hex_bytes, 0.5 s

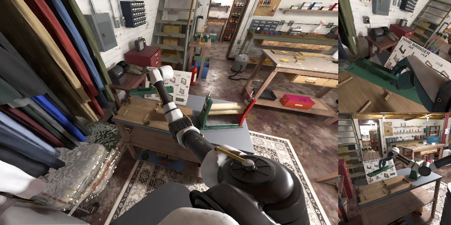R -115 445 678, -38 92 5, -12 -11 99, 9, tips 15 35 124, 23 59 125, 5 58 125, -10 43 56, -22 42 51. Base. Head -35 43. Camera 673, 1 71 70, 100 -2 0

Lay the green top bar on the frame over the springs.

814800808800800800FFF8008008008008008008008008008008008008008008007D07B57F3800800
